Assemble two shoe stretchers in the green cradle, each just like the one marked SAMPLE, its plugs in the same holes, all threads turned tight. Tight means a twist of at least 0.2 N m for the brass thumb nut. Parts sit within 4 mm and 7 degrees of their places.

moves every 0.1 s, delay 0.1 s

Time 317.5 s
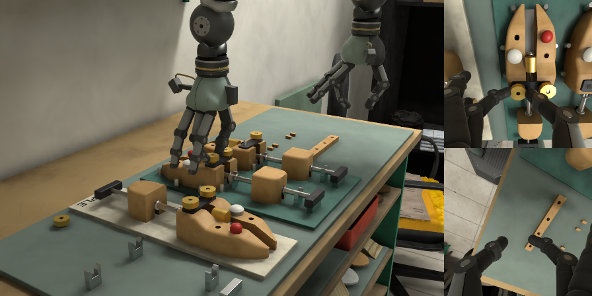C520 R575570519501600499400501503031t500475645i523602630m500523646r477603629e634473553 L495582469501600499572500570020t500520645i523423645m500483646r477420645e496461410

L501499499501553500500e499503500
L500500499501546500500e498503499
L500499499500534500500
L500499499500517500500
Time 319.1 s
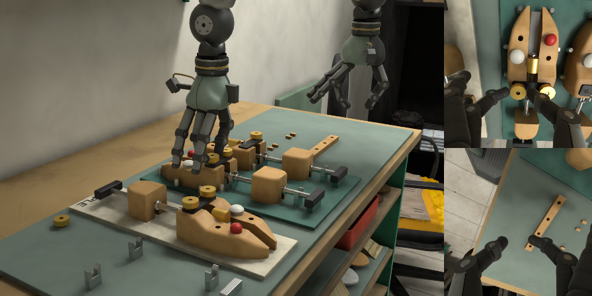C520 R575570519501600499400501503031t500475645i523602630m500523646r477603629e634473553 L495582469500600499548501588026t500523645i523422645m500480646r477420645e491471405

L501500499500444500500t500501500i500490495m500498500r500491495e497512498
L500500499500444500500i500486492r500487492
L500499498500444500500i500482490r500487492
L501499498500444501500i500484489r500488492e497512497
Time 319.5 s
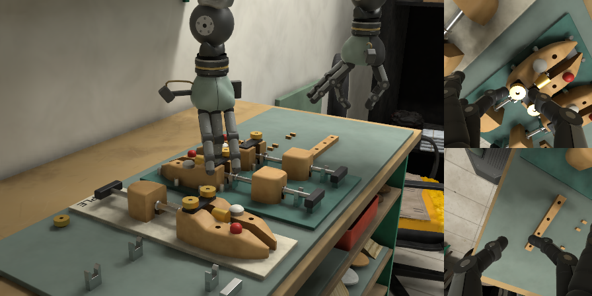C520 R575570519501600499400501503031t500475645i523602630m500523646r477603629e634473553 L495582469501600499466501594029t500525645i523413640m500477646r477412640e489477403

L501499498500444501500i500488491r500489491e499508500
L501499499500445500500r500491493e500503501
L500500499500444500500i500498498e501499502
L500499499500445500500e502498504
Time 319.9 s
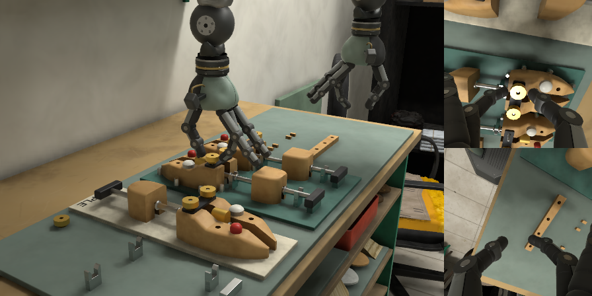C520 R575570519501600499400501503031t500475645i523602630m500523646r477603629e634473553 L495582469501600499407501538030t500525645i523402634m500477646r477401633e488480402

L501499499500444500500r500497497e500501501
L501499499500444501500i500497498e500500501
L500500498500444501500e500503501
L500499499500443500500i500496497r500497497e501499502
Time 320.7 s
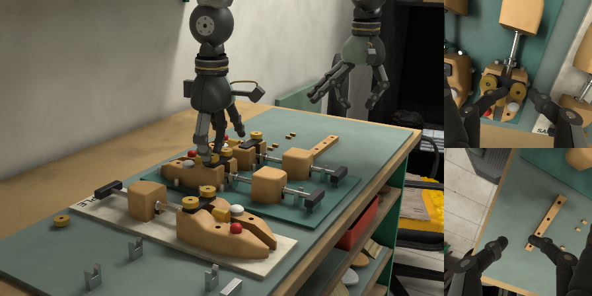C520 R575570519501600499400501503031t500475645i523602630m500523646r477603629e634473553 L495582469501600499472499404030t500525645i523398630m500477646r477400632e488480402

L501500497500443500500
L500499498500444500500e500502501
L500501498500445500500e500501501
L500500499500451501500
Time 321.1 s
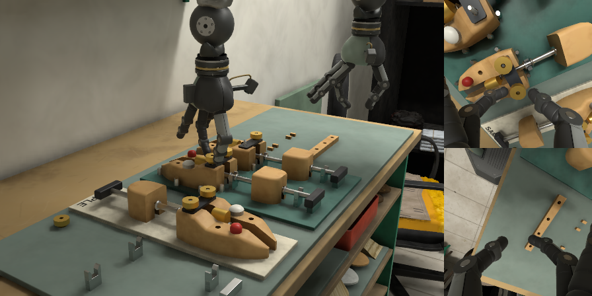C520 R575570519501600499400501503031t500475645i523602630m500523646r477603629e634473553 L495582469501600499553499415030t500525645i523398629m500477646r477400631e488481402

L501501498500461500500
L500501498500477500500
hold
hold
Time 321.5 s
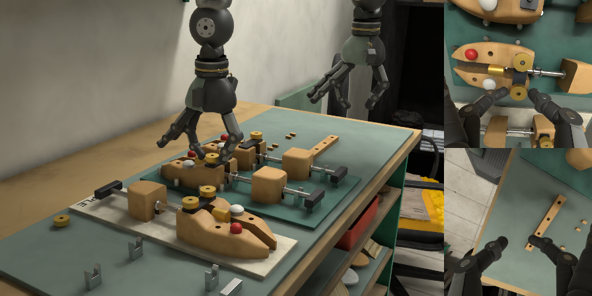C520 R575570519501600499400501503031t500475645i523602630m500523646r477603629e634473553 L495583469501600499586499449030t500525645i523398629m500477646r477400631e488483401

hold
L501498499501502500500t500497500m500503500r500497498
L501498499501503500500t500495500m500505500
L501498499501505500500
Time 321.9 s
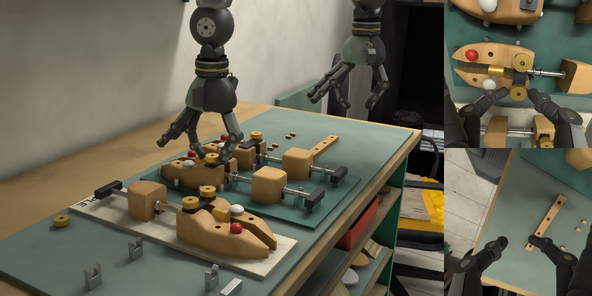C520 R575570519501600499400501503031t500475645i523602630m500523646r477603629e634473553 L495582469501600500585499447028t500524645i523398629m500478646r477399631e488483401

L501499499500508500500t500495500m500505500e501494502
L501499498500516500500t500499500m500501500
L501499499500526500500t500496499i500501501m500507498r500501501
L500499499500540500500t500492497i500504504m500513495r500506505
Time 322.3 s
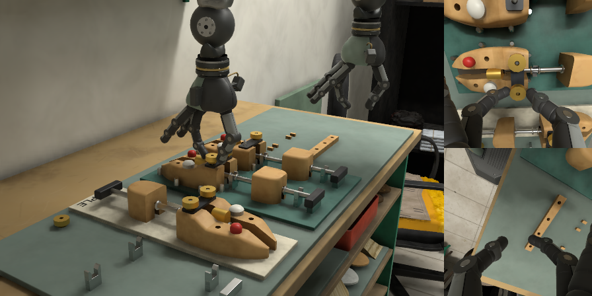C520 R575570519501600499400501503031t500475645i523602630m500523646r477603629e634474553 L495582469501600500574499433023t500521645i523398629m500480647r477398629e488481401

L500499499500552501500t500489496i500506505m500517493e503489505
L500499498501557500500i500507506m500515494r500506505e504485505
L500499499500557500500t500488496i500506505m500515495r500506505
L501499499500558500500i500506505r500506505
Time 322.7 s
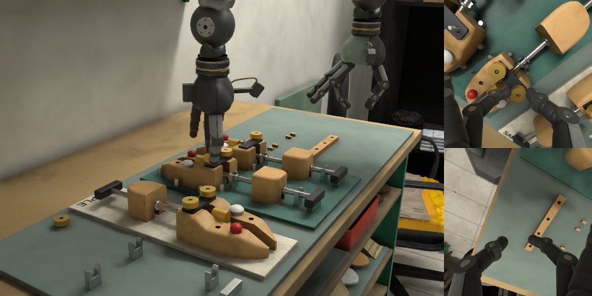C520 R575570519501600499400501503031t500475645i523602630m500523646r477603629e634473553 L495582469501600500507500400020t500520645i523403634m500483646r477403634e489476403

L501499499500558500500i500507505r500507505e506485507
L500499499500559500500m500515494r500507505
L500499500500559500500r500504502
L500499500500558500500i500503502r500503502e508485508
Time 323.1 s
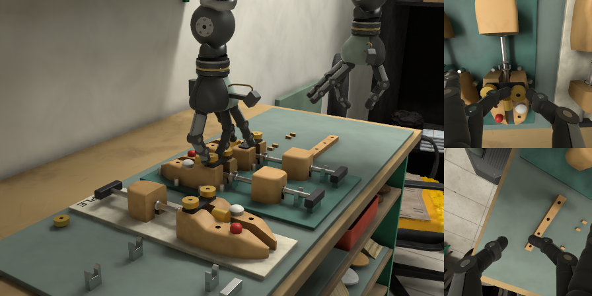C520 R575570519501600499400501503031t500475645i523602630m500523646r477603629e634473553 L495582469501600500428500430020t500520645i523410639m500483646r477411640e491470405

L501499500501559500500
L501499499501558501500i500503502r500504502e505492505
L501499499500558501500i500501501r500502501e502499503
L501499500500559500500
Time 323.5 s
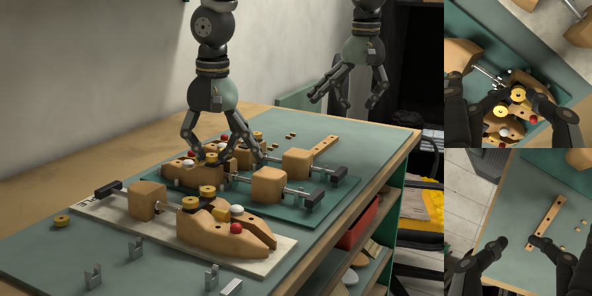C520 R575570519501600499400501503031t500475645i523602630m500523646r477603629e634473553 L495582469500600500401500510020t500520645i523413641m500483646r477414642e494464407

L502499500500559500500i500499499r500503501e501500502
L502499500500558500500e499504501
L502499499500558500500e500502501
L503499499500558500500i500497498r500504502e500502501
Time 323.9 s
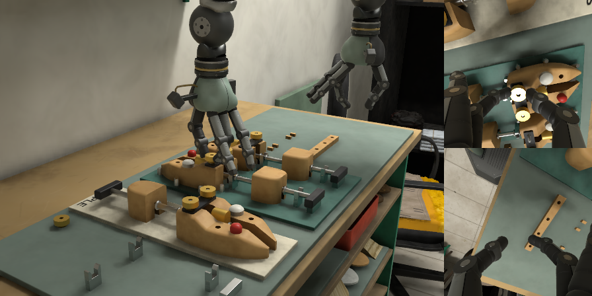C520 R575570519501600499400501503031t500475645i523602630m500523646r477603629e634473553 L494582469500600500444500583020t500520645i523415643m500483646r477418643e494464408

L503499499500559500500e501500502
L503499498500557500500e500502501
L503499498500558500500e499503500
L503499498500559500500e499504501
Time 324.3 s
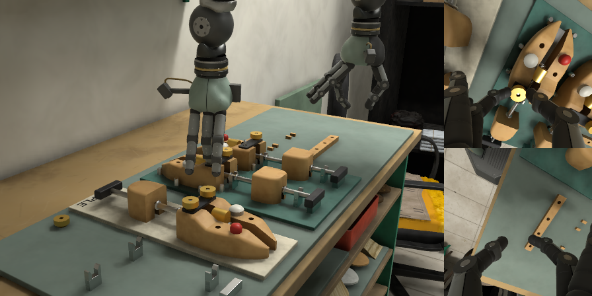C520 R575571519501600499400501503031t500475645i523602630m500523646r477603629e634473553 L495582469500600500527500596020t500520645i523415643m500483646r477421645e495463408

L501499499500559500500e501500502
L501499498500558500500e500501501
L501499498500556500500
L501499498500549500500e500501501
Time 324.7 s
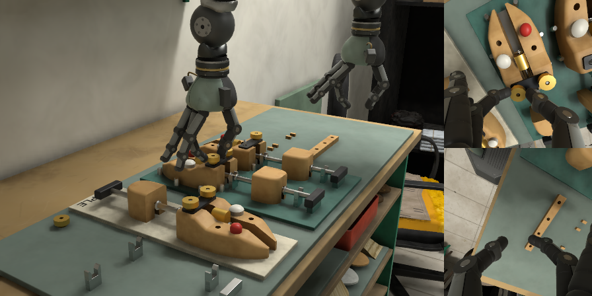C520 R575570519501600499400501503031t500475645i523602630m500523646r477603629e634473553 L495582469501600500591500541020t500520645i523415642m500483646r477421645e495464408

L501499498500540501500
L500499498500522500500
L500499498500507500500
Lt500491497m500513496r500501500
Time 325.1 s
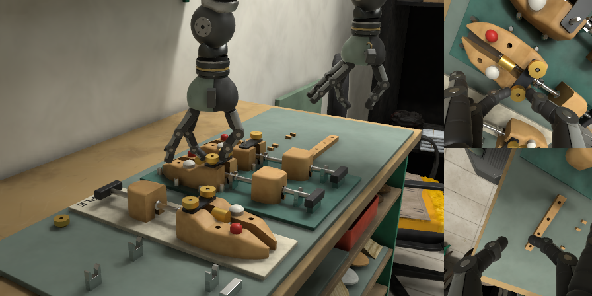C520 R575570519501600499400501503031t500475645i523602630m500523646r477603629e634473553 L495583469500600500600500495020t500520645i523415642m500483646r477421645e495462409

Lt500494498m500508498
Lt500496499m500505499r500500499
L500499498500497500500t500499499i500499499m500502499r500499500
L500499498500491500500t500501500i500499500m500501500
L500499498500473500500m500500499
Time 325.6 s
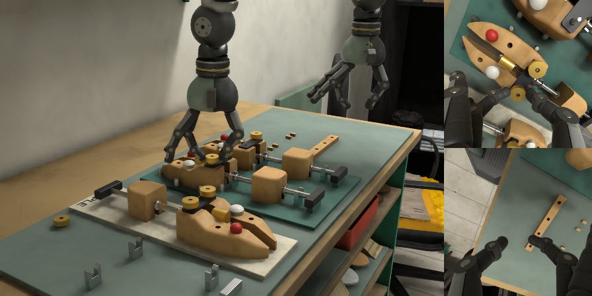C520 R575570519501600499400501503031t500475645i523602630m500523646r477603629e634473553 L495582469500600500600500498022t500521645i523416643m500481647r477421645e495463409

L500498498500454500500t500501500i500498499
L501498498500445500500t500501500m500500499
L501498498501445500500t500503500i500498499m500497500r500497499
L501498498501445500500t500503500
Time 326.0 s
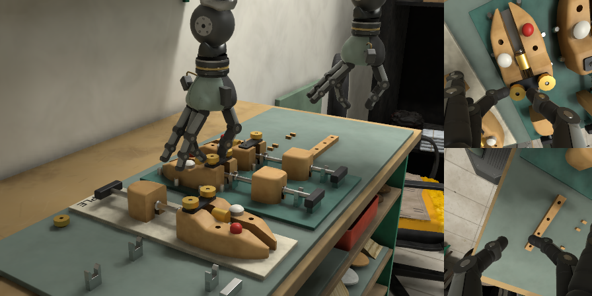C520 R575570519501600499400501503031t500475645i523602630m500523646r477603629e634473553 L495582469500600499579500561025t500522645i523414642m500480646r477421645e493467406

L501499498500444500500
L501500499500444500500i500498499r500498499
L501500499500444500500i500494496r500493495
L500499498500444500500i500494496r500487491
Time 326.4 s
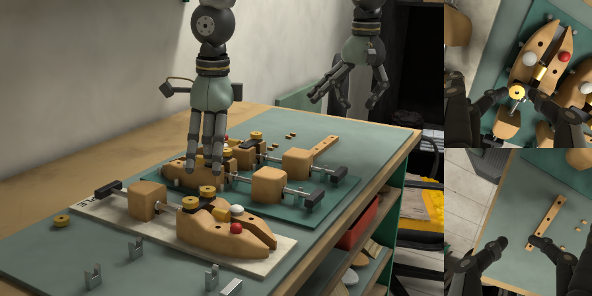C520 R575570519501600499400501503031t500475645i523602630m500523646r477603629e634473553 L495582469500600500508500600029t500524645i523413641m500477647r477417644e489474403

L500499498500444500500i500494496e497514497
L501499498500443500500i500495496r500488492
L501499499500444500500i500495496r500491494e500504501
L501500499500443500500r500493495e500502501
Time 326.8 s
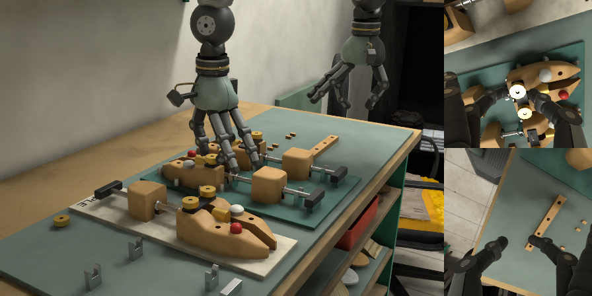C520 R575570519501600499400501503031t500475645i523602630m500523646r477603629e634473553 L495582469501600500431501572029t500525645i523407637m500477647r477403634e488480401

L500499499500445500500i500495496e501498502
L500500498500445500500r500498498
L500499499500444500500e501498502
L501500498500443500500i500496497
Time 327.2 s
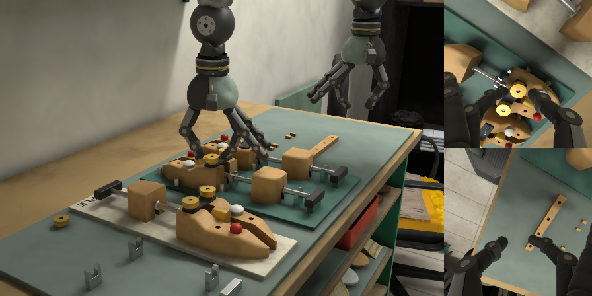C520 R575570519501600499400501503031t500475645i523602630m500523646r477603629e634473553 L495582469501600500400501497029t500525645i523405635m500477647r477399630e488481401

L500498499500444501500i500496497r500499499e501497502
L501500498500444500500
L500498499500444500500i500496496e501498502
L500500498500444500500i500496496
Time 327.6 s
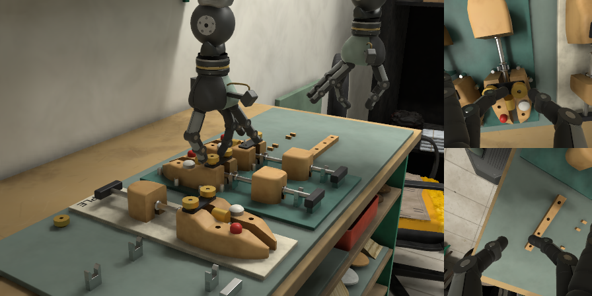C520 R575570519501600499400501503031t500475645i523602630m500523646r477603629e634473553 L495582469501600499435500424029t500525645i523402633m500477647r477398629e488481401

L500498499501443500500e501499502
L501500498500444500500e500501501
L500499499500445500500e501497502
L501501498500444500500
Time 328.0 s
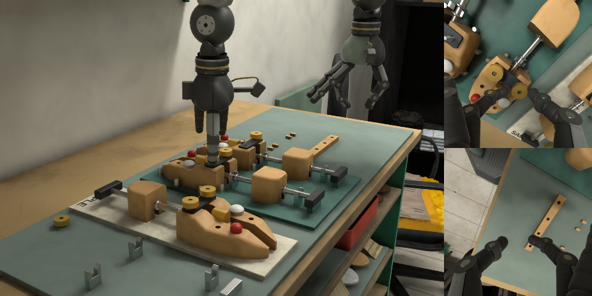C520 R575570519501600499400501503031t500475645i523602630m500523646r477603629e634473553 L495582469501600499514499401029t500525645i523402633m500477647r477398629e488480402

L500500498500445500500e499509499
L500501497500451500500
L500501498501462501500
L501501498500478500500
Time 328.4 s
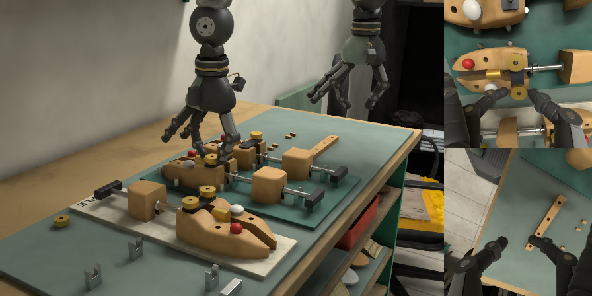C520 R575570519501600499400501503031t500475645i523602630m500523646r477603629e634474553 L495582469501600499579499438029t500525645i523402633m500477647r477398629e487483401

L501500499500492500500
hold
L501499499
L501499498500501500500t500498500i500495496m500502500
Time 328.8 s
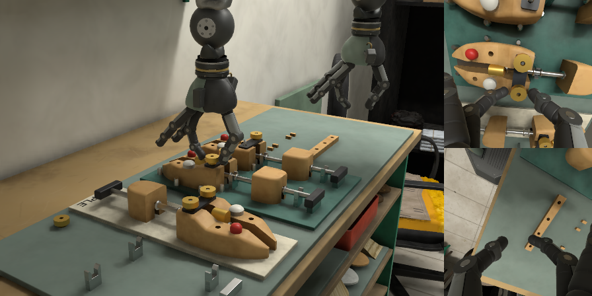C520 R575570519501600499400501503031t500475645i523602630m500523646r477603629e634474553 L495583469500600500586499449029t500525645i523402633m500477647r477398629e487485400

L500499498500502500500t500494500m500505500
L500498498501503500500
L500498498501505500500t500494500m500505500
L500499498500508500500t500498499m500501499
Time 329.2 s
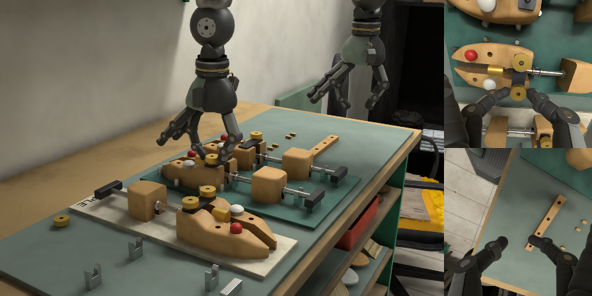C520 R575570519501600499400501503031t500475645i523602630m500523646r477603629e634474553 L495582469501600500584500446023t500522646i523399631m500480647r477398629e487485400

L500499499500516500500t500495498i500500499m500507497r500502501
L500499499500526500500t500491496i500503503m500513495r500506505e502492504
L500499499500540500500t500488496i500506505m500516494r500506505
L500499499500551500500i500507506r500506505
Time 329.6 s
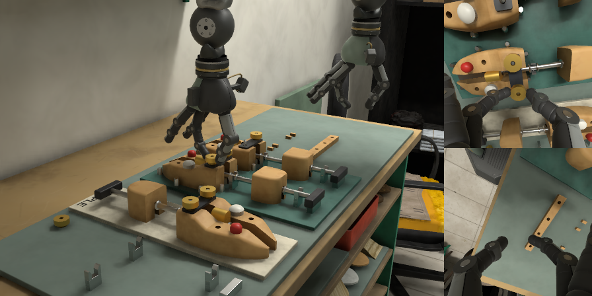C520 R575570519501600499400501503031t500475645i523602630m500523646r477603629e634474553 L495582469501600500564499423021t500521645i523401633m500482646r477401632e487483401

L501499499501556500500t500489496i500507505r500506505e503486504
L501499499501558500500i500506504r500507505
L500499499500559501500i500504503r500507504
L500499499500559501500r500507504e506485508
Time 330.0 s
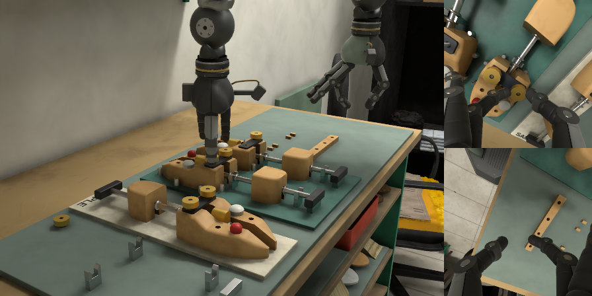C520 R575570519501600499400501503031t500475645i523602630m500523646r477603629e634473553 L495583469501600500485500401020t500520645i523412640m500483646r477408637e489477402

L500498499500558500500r500507504
L500498499500559500500i500499499r500507504
L501499499500559500500r500507504e508484509
L501499499500559500500r500507504
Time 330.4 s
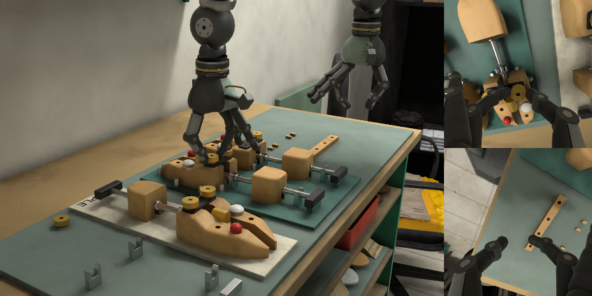C520 R575570519501600499400501503031t500475645i523602630m500523646r477603629e634473553 L495583469501600500415500448020t500520645i523411640m500483646r477416642e491471404

L501499499500558501500i500502501
L501499499500559501500i500504502
L501499498500558500500e503495503
L500499498500559500500i500504502e500501501
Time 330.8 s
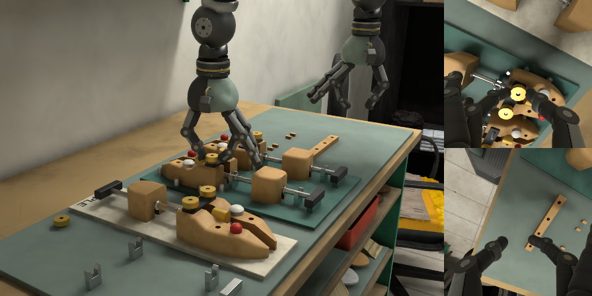C520 R575570519501600499400501503031t500475645i523602630m500523646r477603629e634473553 L495583469500600500405500532020t500520645i523414641m500483646r477422645e494464408

L500499498500558500500i500504502e498504499
L500499498500558500500e500502501
L500499499500558500500i500504502e501500502
L501499499500558501500e501500502
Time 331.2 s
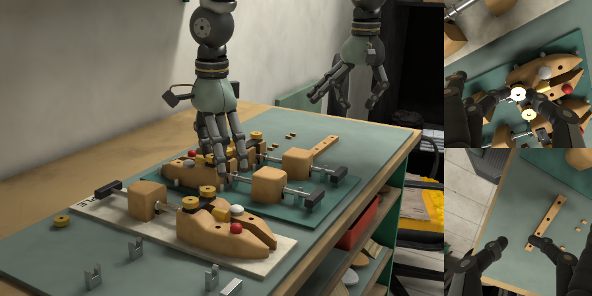C520 R575570519501600499400501503031t500475645i523602630m500523646r477603629e634473553 L495583469501600500463501593020t500520645i523418643m500482646r477422645e494464408

L501499499501558501500e501500502
L501499499501558500500e500501501
L500498499500559500500i500502501e499503500
L500499499500559500500e500502501
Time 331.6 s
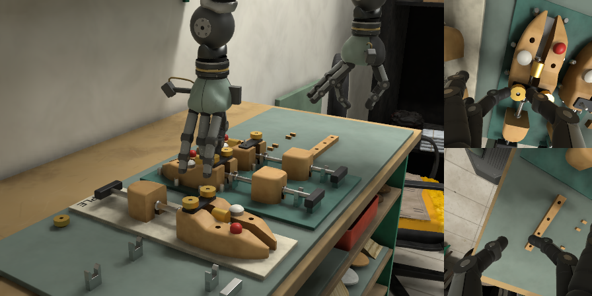C520 R575570519501600499400501503031t500475645i523602630m500523646r477603629e634473553 L495583469501600500547500588020t500520645i523420644m500482646r477422645e494464408

L501499499500559501500e501501502
L501498499500557501500
L500498499500549500500e501500502
L500498499500540500500
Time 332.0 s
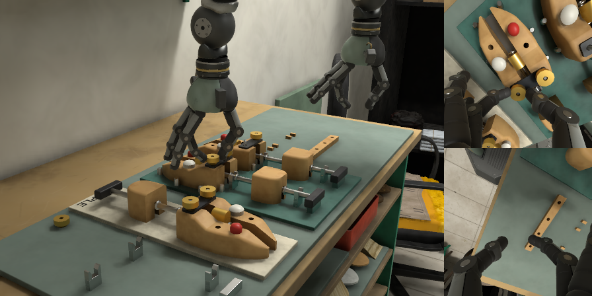C520 R575570519501600499400501503031t500475645i523602630m500523646r477603629e634473553 L495583469500600500597500522020t500520645i523421645m500482646r477422645e495463409

L500500498500522500500
L500499498
Lt500491497m500512496
L501498499501500500500t500494498m500507498
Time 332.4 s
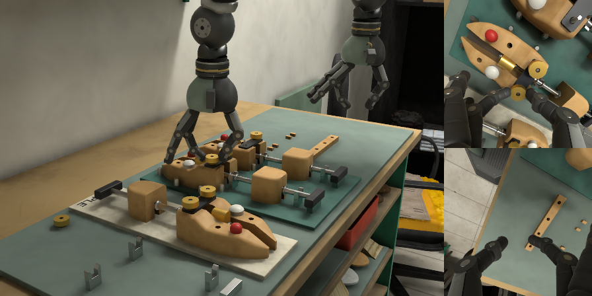C520 R575570519501600499400501503031t500475645i523602630m500523646r477603629e634473553 L495583469500600500600500495020t500520645i523421645m500482646r477422645e495463409

Lt500495499i500499499m500506499r500498499
Li500497498r500496498
Lt500496499m500505499r500497498
L500500499499497500500t500499499i500499500m500502499r500501500
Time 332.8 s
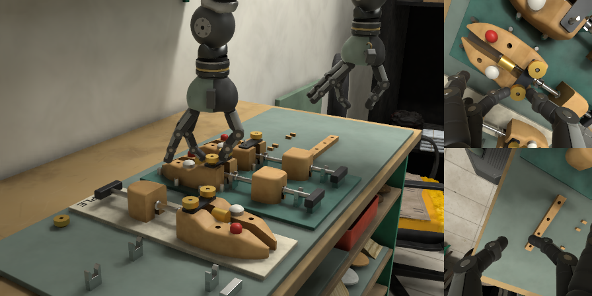C520 R575570519501600499400501503031t500475645i523602630m500523646r477603629e634473553 L495583469500600500600500495021t500520645i523420644m500481647r477420644e495462409

L500500499499491499500t500500499i500502501m500500499
L501499499500473499500t500501500r500502501
L501498498500454500500i500502501m500499500r500501501
L500498497500446500500t500501500
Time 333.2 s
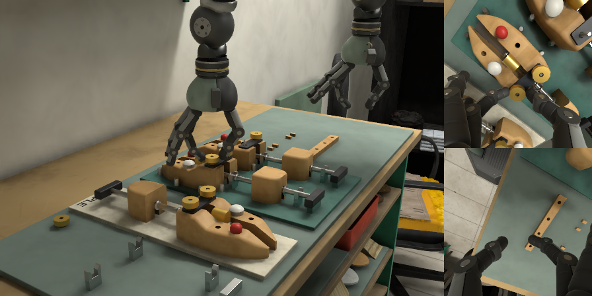C520 R575570519501600499400501503031t500475645i523602630m500523646r477603629e634473553 L495583469501600500597499523024t500521645i523421645m500480646r477421645e494464408

L501498497500444500500t500503500m500498500
L501498497500444500500m500498500
L501499498500445500500
L500500499500444500500i500495497r500495497
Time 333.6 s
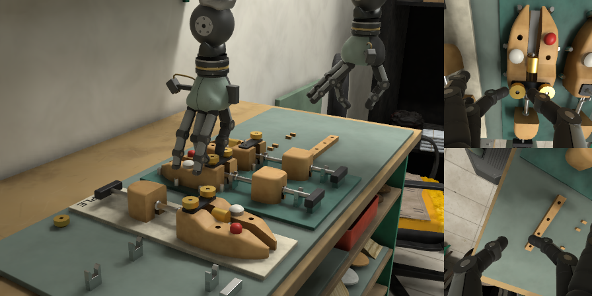C520 R575570519501600499400501503031t500475645i523602630m500523646r477603629e634473553 L495582469501600500548500588028t500524645i523421645m500478647r477421645e491471405

L500500499500444500500i500486492r500487492
L500499498500444500500i500482489r500483489e497514498
L501499498500444500500i500484490
L501499499500444500500i500488491r500489493
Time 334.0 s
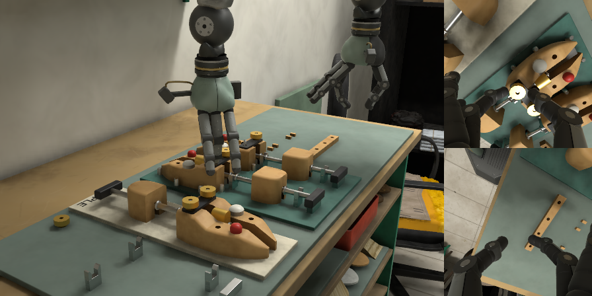C520 R575570519501600499400501503031t500475645i523602630m500523646r477603629e634473553 L495582469501600500466500594029t500524645i523408637m500478647r477409638e489477402

L501500499500444500500i500493494r500493495e500506501
L501500498500444500500r500494495e501501502
L500499499500444500500i500496496r500497497e501499502
L500499499500444500500i500497498r500497498e500502501
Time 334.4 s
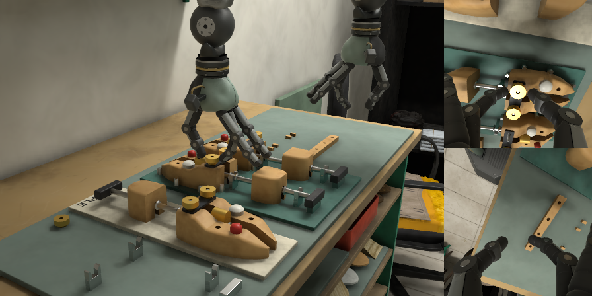C520 R575570519501600499400501503031t500475645i523602630m500523646r477603629e634474553 L495582469501600500408501538029t500524645i523402633m500478647r477402633e488480401

L500499499500443500500r500498498e501502503
L501500498500443500500i500496496r500496496e500502501
L500499498500444500500i500498498e501500502
L500499498500444500500e501501502
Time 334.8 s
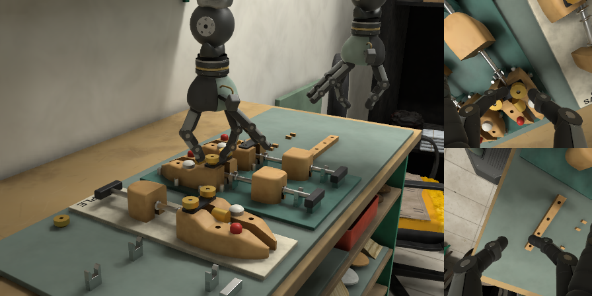C520 R575570519501600499400501503031t500475645i523602630m500523646r477603629e634473553 L495582469501600500410501456029t500524645i523399630m500478647r477400631e488481401

L500499499500444500500e502498504
L501499499500444500500
L501499499500444500500e501499502
L500500498500444500500
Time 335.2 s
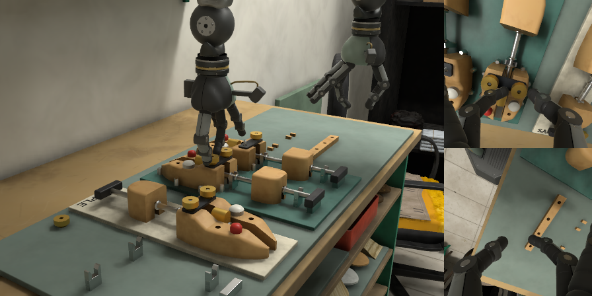C520 R575570519501600499400501503031t500475645i523602630m500523646r477603629e634473553 L495582469501600500472500404029t500524645i523398629m500478647r477398629e488481402

L500499498500443500500e501499502
L501500498500444500500e500501501
L500500499500446500500
L501502498500453500500
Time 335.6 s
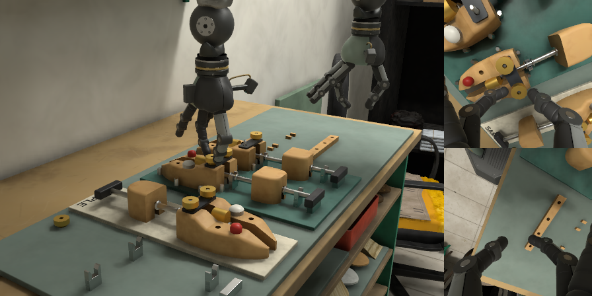C520 R575570519501600499400501503031t500475645i523602630m500523646r477603629e634473553 L495582469501600499553499415029t500524645i523398629m500478647r477398629e488480402

L500501498500461501500e498509498
L500500498500477500500
hold
hold
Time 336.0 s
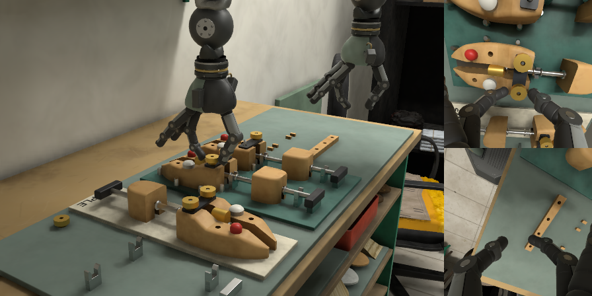C520 R575570519501600499400501503031t500475645i523602630m500523646r477603629e634474553 L495583469501600499586499449029t500524645i523398629m500478647r477398629e487485401

hold
L501499499501502501500t500496500m500503500
L501498499501503501500t500495500m500505500
L500498498501505500500t500495500
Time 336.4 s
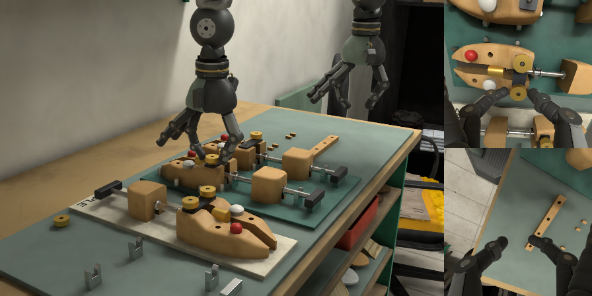C520 R575570519501600499400501503031t500475645i523602630m500523646r477603629e634474553 L495583469500600500585500447027t500523645i523398629m500479647r477398629e487485401

L500499498500508500500t500498500m500505500
L500499499500515500500m500502499
L500499499500525500500t500494498i500502502m500507497r500502502
L501499499500540500500t500490497i500506505m500513495r500505504e502490504
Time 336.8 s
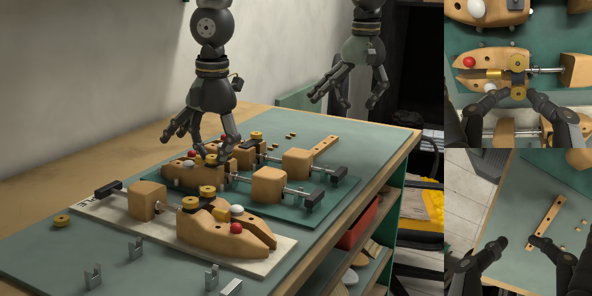C520 R575570519501600499400501503031t500475645i523602630m500523646r477603629e634474553 L495583469501600500574500433022t500522645i523398629m500481647r477398629e487484401

L501499499500552500500t500488495m500516494r500506505
L500499499500557500500i500506505r500506505e504485506
L500499499500558500500t500488496i500506505r500506505
L500499499501558501500i500507505r500507505
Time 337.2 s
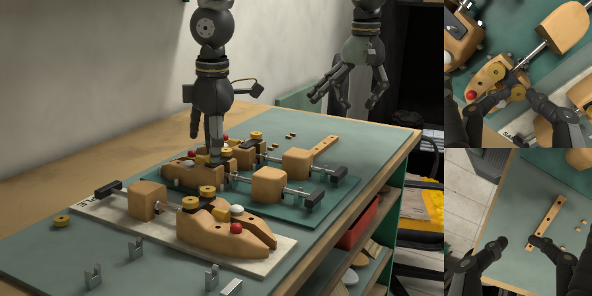C520 R575570519501600499400501503031t500475645i523602630m500523646r477603629e634473553 L495583469501600500506500400020t500520645i523404634m500483646r477403634e488479402

L501499499501558500500r500507505e505484506
L500499499500558500500i500505504r500507504
L500499499500559500500t500489496i500506504r500507504
L501499499500558501500i500506504r500507504
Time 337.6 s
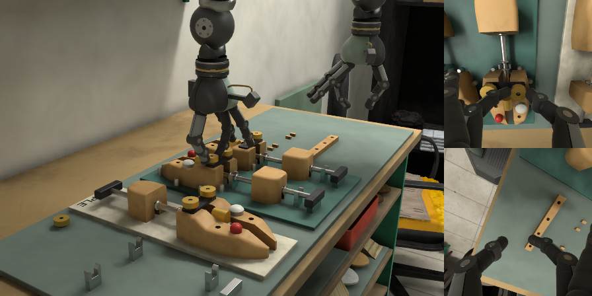C520 R575570519501600499400501503031t500475645i523602630m500523646r477603629e634473553 L495583469501600500427500431020t500520645i523410639m500482646r477411639e490472404

L501498499500557501500i500503502r500507504e509484509
L501499499500559500500r500507504
L501499498500558500500e505493506
L501499498500557500500e501499502
